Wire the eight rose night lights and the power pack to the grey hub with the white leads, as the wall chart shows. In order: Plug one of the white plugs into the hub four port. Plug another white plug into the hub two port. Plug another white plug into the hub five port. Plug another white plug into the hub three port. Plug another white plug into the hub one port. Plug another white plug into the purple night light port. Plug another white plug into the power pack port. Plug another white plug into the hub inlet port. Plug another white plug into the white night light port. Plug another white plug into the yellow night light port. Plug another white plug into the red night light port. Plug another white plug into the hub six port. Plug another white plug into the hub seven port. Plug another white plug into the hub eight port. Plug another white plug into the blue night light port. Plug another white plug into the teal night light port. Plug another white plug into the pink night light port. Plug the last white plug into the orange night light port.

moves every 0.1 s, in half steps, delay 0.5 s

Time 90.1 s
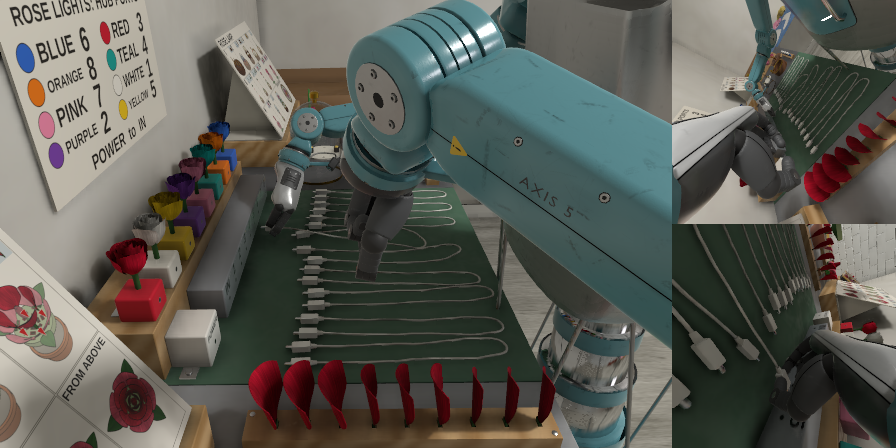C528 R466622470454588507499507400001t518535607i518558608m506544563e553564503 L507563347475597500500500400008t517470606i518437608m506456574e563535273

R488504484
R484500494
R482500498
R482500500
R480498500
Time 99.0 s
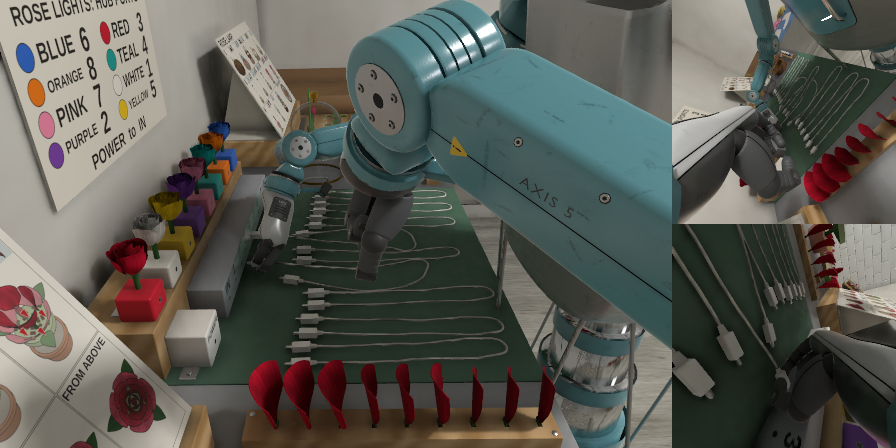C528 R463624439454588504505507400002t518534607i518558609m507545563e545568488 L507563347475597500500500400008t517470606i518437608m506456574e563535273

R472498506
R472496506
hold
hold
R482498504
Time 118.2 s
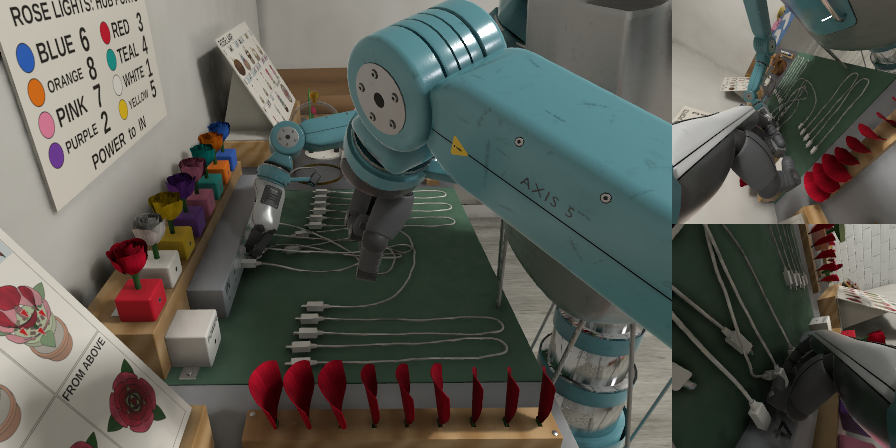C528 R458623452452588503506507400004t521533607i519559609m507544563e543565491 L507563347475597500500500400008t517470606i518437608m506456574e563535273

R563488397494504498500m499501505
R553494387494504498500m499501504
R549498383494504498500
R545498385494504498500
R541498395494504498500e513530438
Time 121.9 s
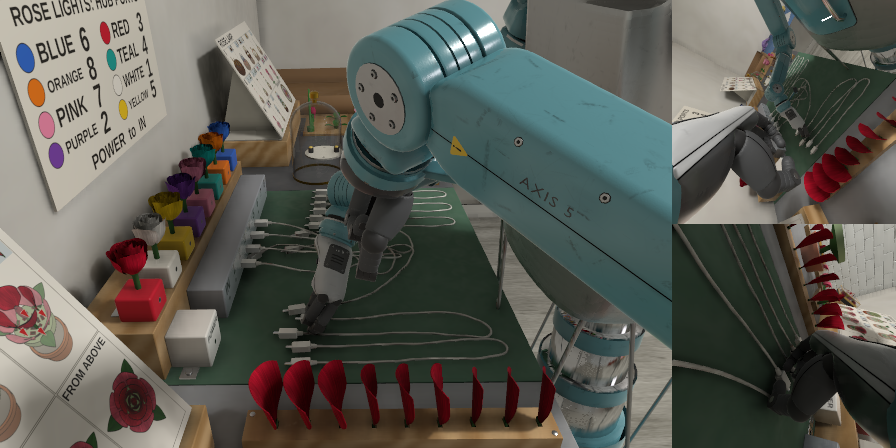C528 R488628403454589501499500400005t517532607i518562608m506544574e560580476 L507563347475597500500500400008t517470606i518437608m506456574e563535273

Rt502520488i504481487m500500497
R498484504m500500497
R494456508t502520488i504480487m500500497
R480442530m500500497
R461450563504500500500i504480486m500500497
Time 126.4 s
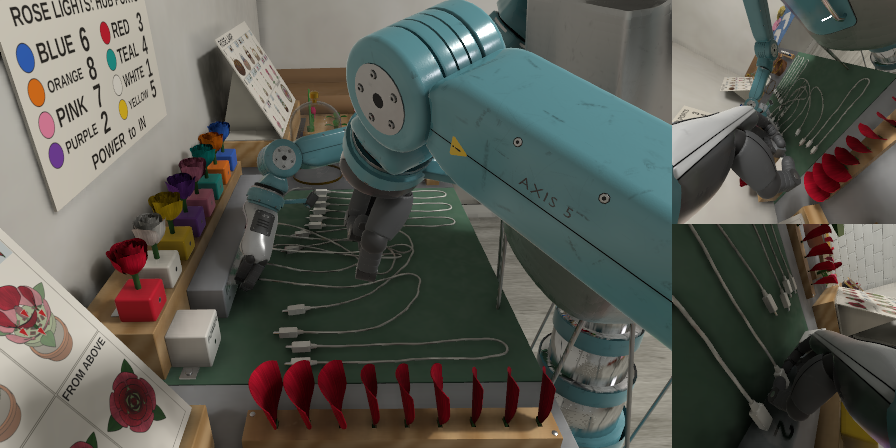C528 R458623426455589504505507400002t520534607i518558609m506545563e539567477 L507563347475597500500500400008t517470606i518437608m506456574e563535273

R555472539496500500500t499500500i499503500m500500502
R545474573494500500500t498501500i500501500m500499505
R525482598492500500500m500500506
R509490606492500500500m500500506
R499496596494500500500t499500500m500500506
R497498580496500500500m500500502
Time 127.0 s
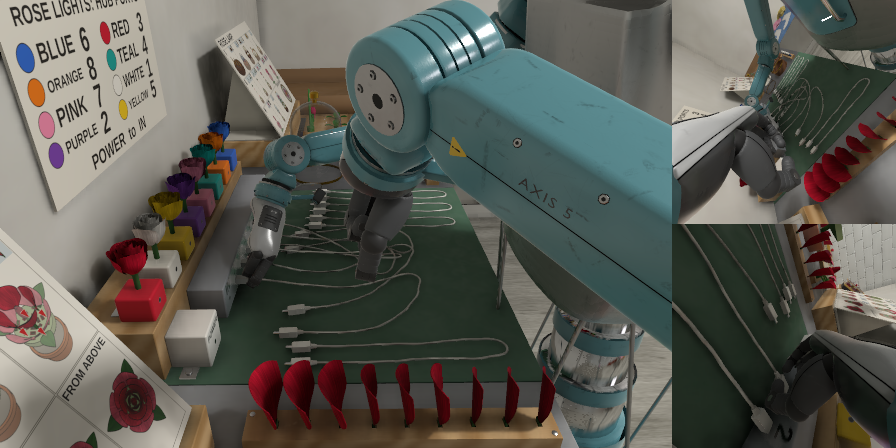C528 R465620428454589504505507400009t520530607i518563608m506545563e545569486 L507563347475597500500500400008t517470606i518437608m506456574e563535273

R499498558m500500502
R499500540498502500500m500500502
R500500520m500500502
hold
R500500500m500500501
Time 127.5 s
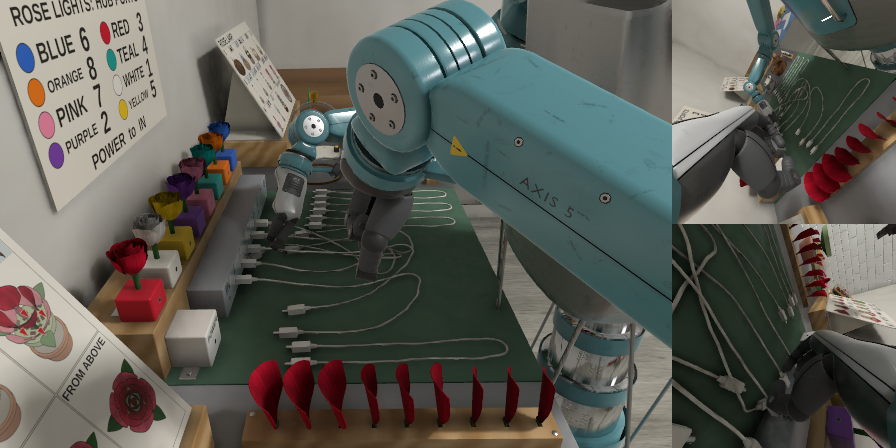C528 R469617452454589499505501400008t518530607i518564608m506544572e553566501 L507563347475597500500500400008t517470606i518437608m506456574e563535273

hold
hold
hold
R496518496
R494534494
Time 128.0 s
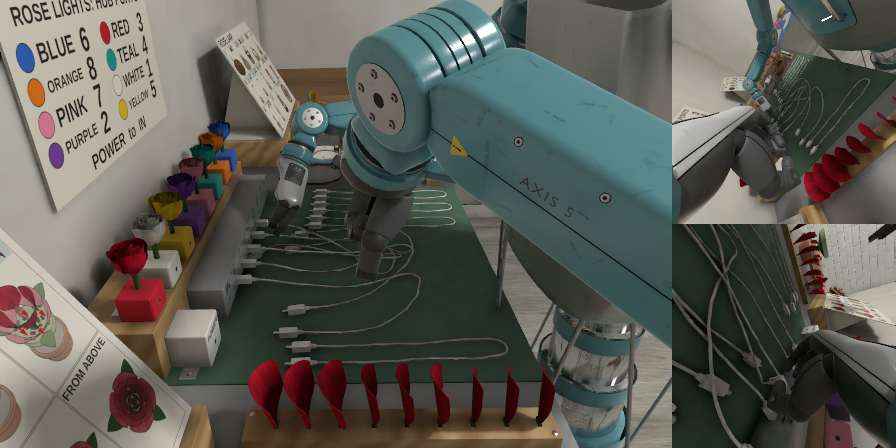C528 R469616459454589498504500400008t518530607i518564608m506544574e554565503 L507563347475597500500500400008t517470606i518437608m506456574e563535273

R494540496
R496536500
R498530500
R498522502
R500514502
R502510504i500499499
hold
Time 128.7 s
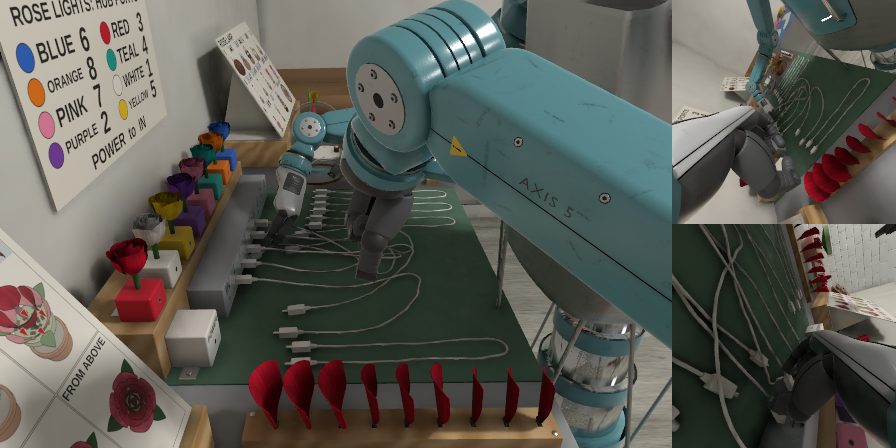C528 R468623458454589498504500400008t518530607i518564608m506544574e553567499 L507563347475597500500500400008t517470606i518437608m506456574e563535273

hold
hold
Rt500505500i500495500
hold
Ri501495500
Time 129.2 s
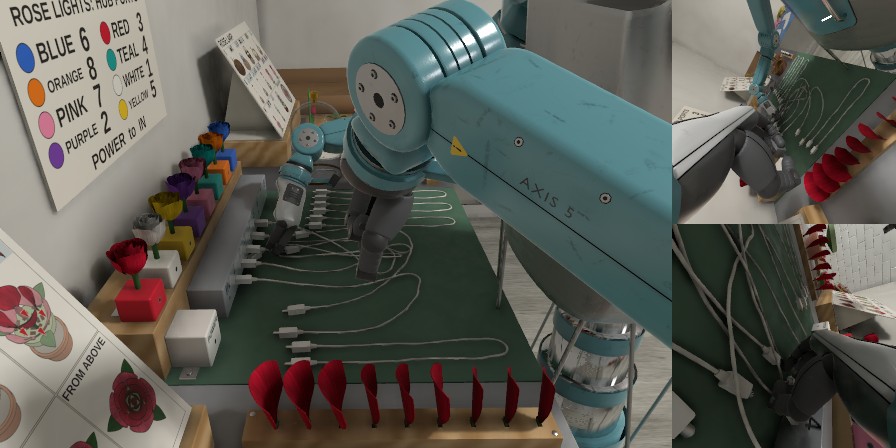C528 R467627459454589498504500400008t517531607i518564608m506544574e553568498 L507563347475597500500500400008t517470606i518437608m506456574e563535273

Rt501502500i501495500
Ri501495500
Rt501502500i501495500
Rt500502500i500495500
Rt500503500i500495500
Rt500503500i500495499
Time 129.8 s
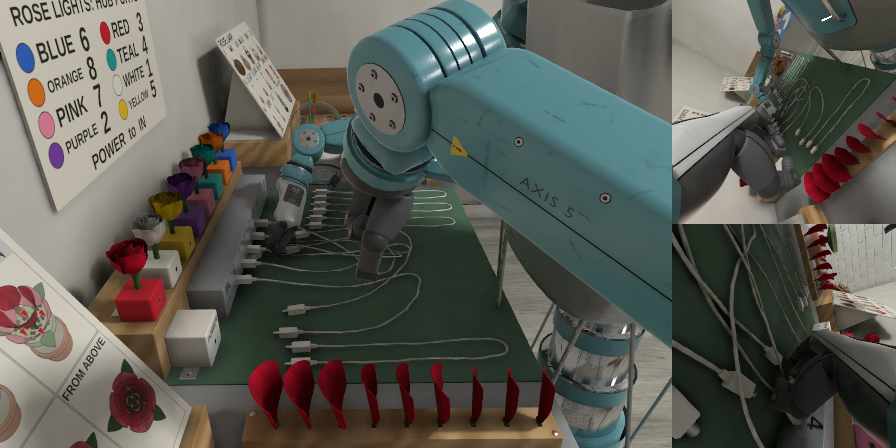C528 R468627459454589498504500400001t517535607i518559608m506544574e553568498 L507563347475597500500500400008t517470606i518437608m506456574e563535273

Rt500505499i501495498
Rt500506499i501495498
Rt500501499i500498499
Rt501504497i501496497m500500499
Rt501507495i502493495m500500497
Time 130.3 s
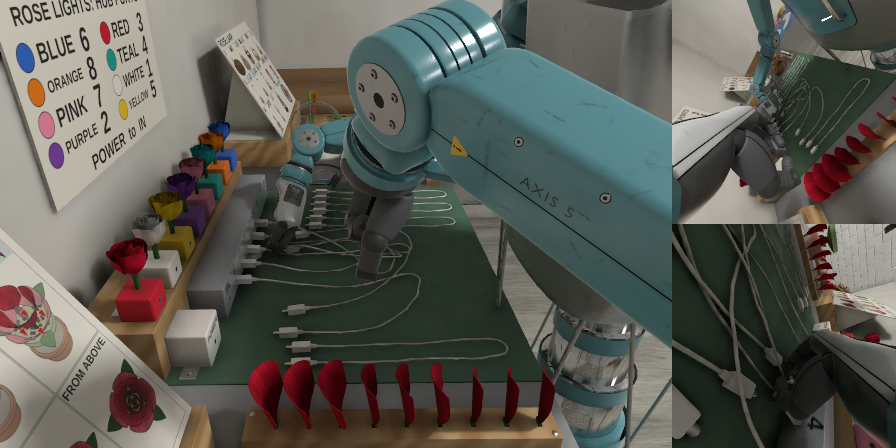C528 R468627459454589498504500400000t517537607i519552609m506544574e553568498 L507563347475597500500500400008t517470606i518437608m506456574e563535273

Rt501509495i502492495
Rm500500497
R502496502t500506497i499494497m500500497
R508488508500498500500m500500497
R518484512m500500497
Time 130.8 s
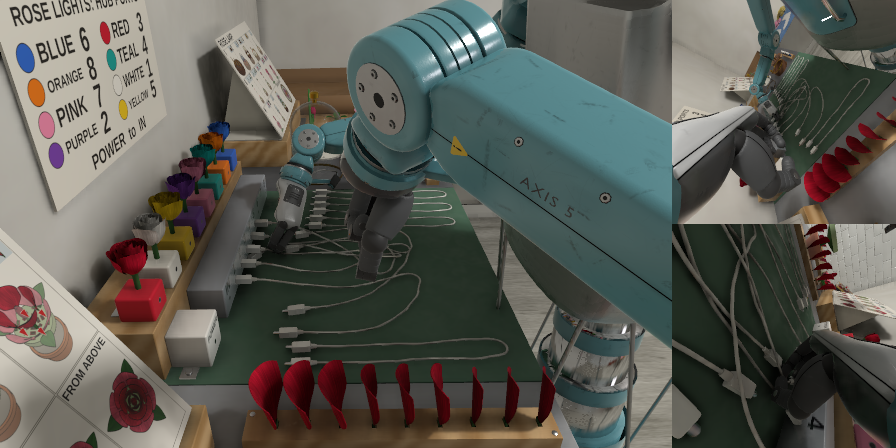C528 R468627459454589498504500400000t518538607i519551608m506544574e553568498 L507563347475597500500500400008t517470606i518437608m506456574e563535273

R526482512i501494496m500500497
R528478510t500507496m500500497
R528474508t501507496m500500497
R524468504m500500497
R518462500
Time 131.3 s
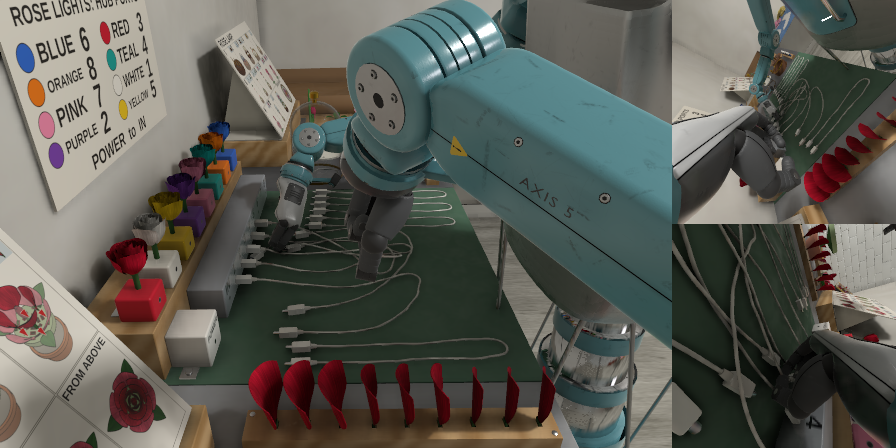C528 R469626460454589498505500400000t518540606i519550607m506544569e555567500 L507563347475597500500500400008t517470606i518437608m506456574e563535273

R514458494m500501498
R512454488
R512456486
R510462484500500500500
R508476488
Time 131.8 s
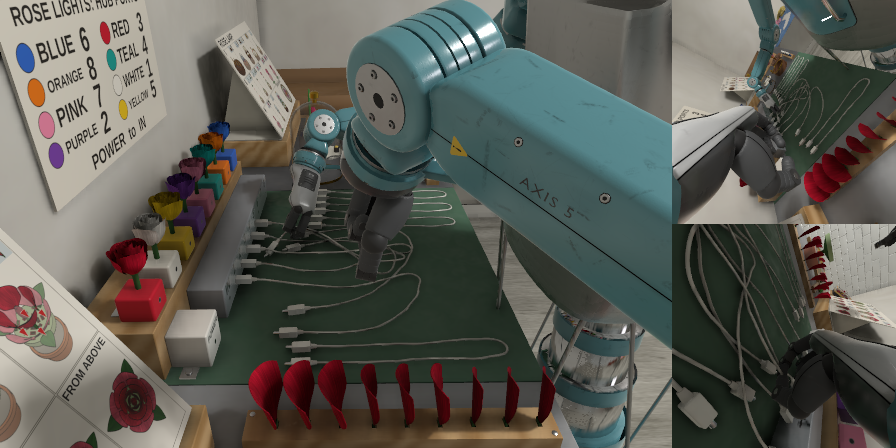C528 R476619462454589498505500400000t518540606i522549607m506544564e561565507 L507563347475597500500500400008t517470606i518437608m506456574e563535273

hold
R500498498
hold
hold
hold
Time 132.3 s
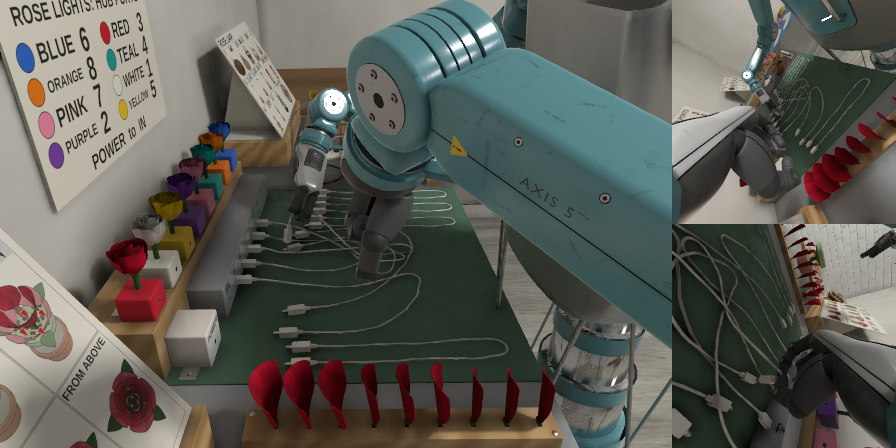C528 R479608459454589498505500400000t518540606i522549607m506545563e562563510 L507563347475597500500500400008t517470606i518437608m506456574e563535273

R500500498
R502498488
R502496476500502500500
R498500466
R496508462
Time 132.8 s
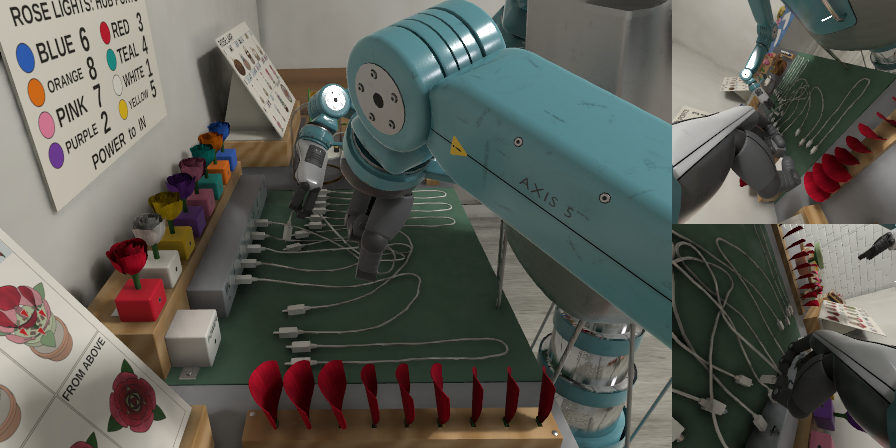C528 R479607458454589498505500400000t518540606i522549607m506545563e562563510 L507563347475597500500500400008t517470606i518437608m506456574e563535273

R496518470
R498524482
R500526490
R502526496
R510524496
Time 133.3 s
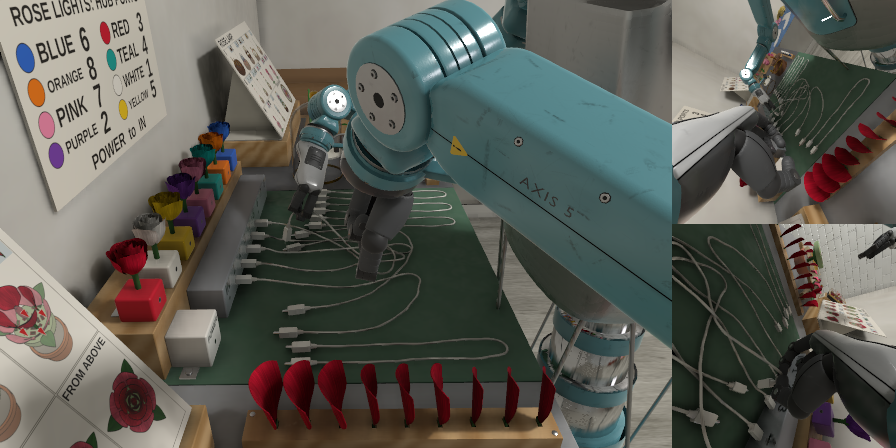C528 R479607453454589498504500400000t518540606i522549607m506545563e560565507 L507563347475597500500500400008t517470606i518437608m506456574e563535273

R518522494
R526524492
R530526490
R530530488
R530532490
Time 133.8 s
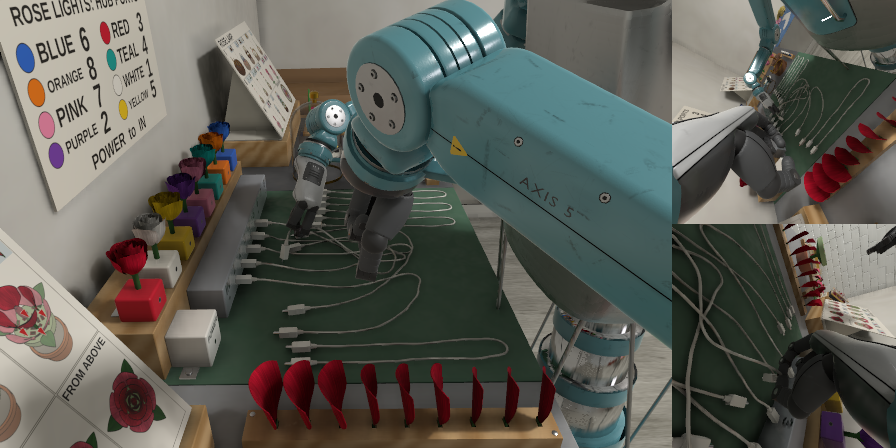C528 R479613449454589498504500400000t518540606i522549607m506545563e561567505 L507563347475597500500500400008t517470606i518437608m506456574e563535273

R528532490
R524530492
R516524494
R510516498
R506508498
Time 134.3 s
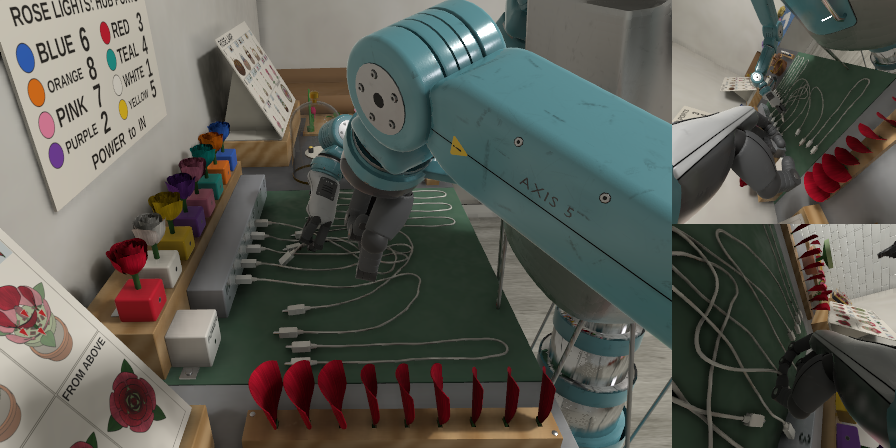C528 R486620446454589498504500400000t518540606i522549607m506545563e566569505 L507563347475597500500500400008t517470606i518437608m506456574e563535273

hold
hold
hold
hold
Rt501506497i499495497m500500501
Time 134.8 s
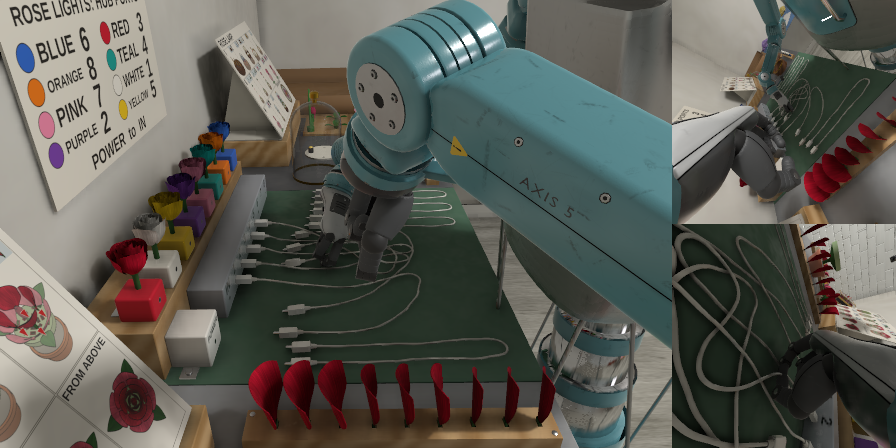C528 R490626445454589498504500400000t518540606i522549607m506545563e570571504 L507563347475597500500500400008t517470606i518437608m506456574e563535273

Rt500500499i498501499m500499504
Rt500493502i497509501m500499506
Rt499490501i496514501m500498508
Rt500490501i497513501m500499508
Rt500495500m500500505
Rt500499500i499502500
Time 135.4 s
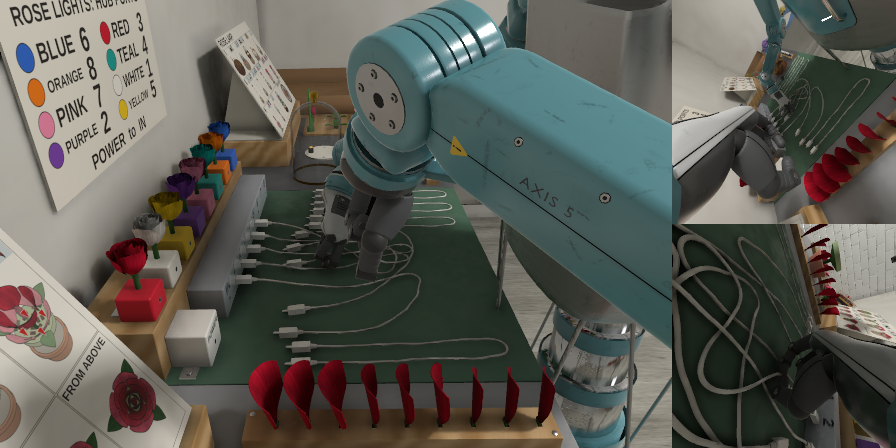C528 R491627445454589498504500400000t518540606i522549607m506545563e570571504 L507563347475597500500500400008t517470606i518437608m506456574e563535273

hold
R500494500i500499500
R498482502
R490470502
R482464500
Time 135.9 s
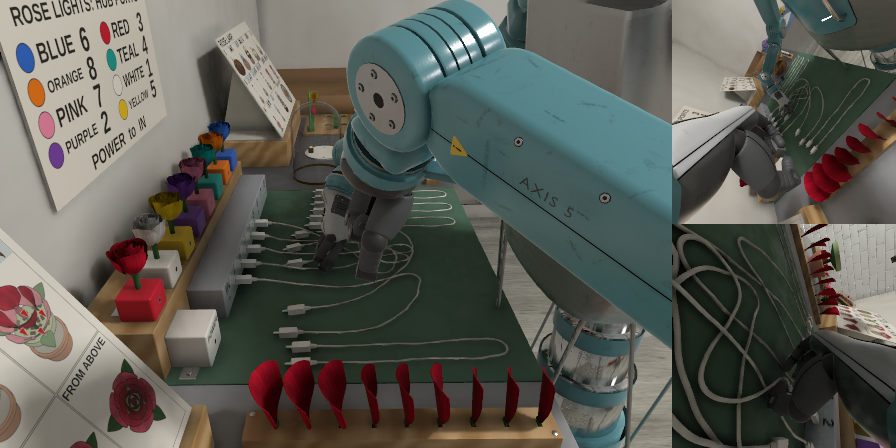C528 R490627445454589498504500400009t517529607i518565608m506543574e570571504 L507563347475597500500500400008t517470606i518437608m506456574e563535273

R474464498
R464472498
R462482500
R466492500
R476498500500498500500
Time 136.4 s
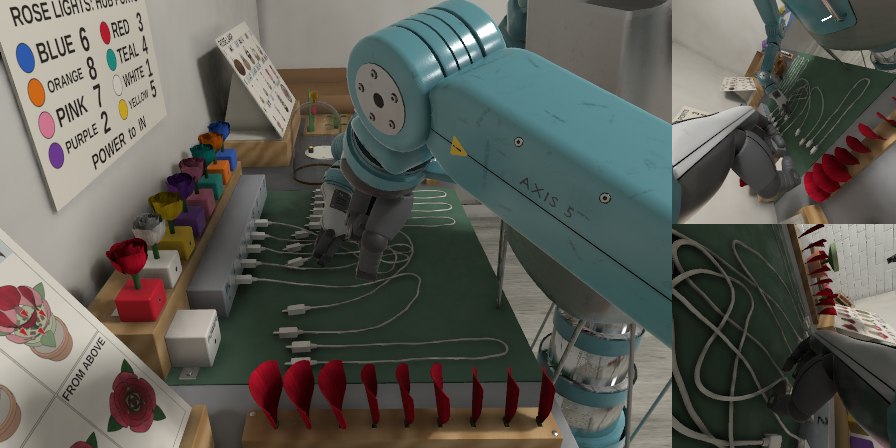C528 R489622445454589498504500400009t517530607i518564608m506543574e568570505 L507563347475597500500500400008t517470606i518437608m506456574e563535273

hold
hold
hold
hold
hold
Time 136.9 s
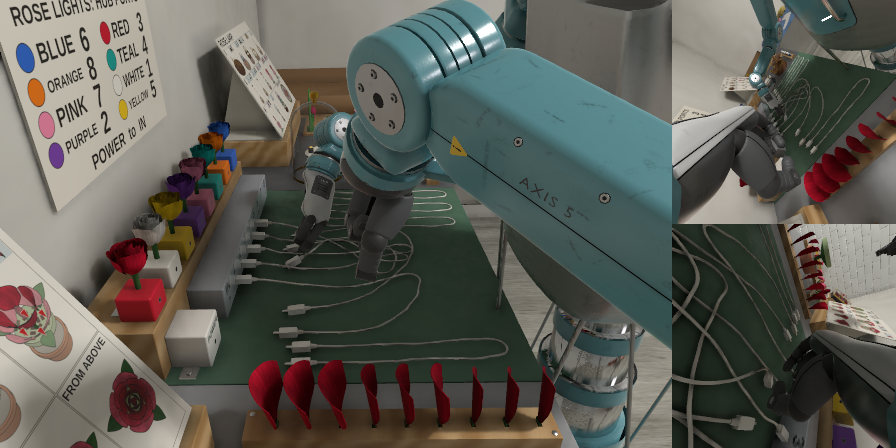C528 R481617445454589498504500400009t517530607i518564608m506543574e561569503 L507563347475597500500500400008t517470606i518437608m506456574e563535273

R496506498502492484500
R494512496502484466500
R492512494503482460500
R496512494506482462500
R496510496506484468500
R498510498504488476500
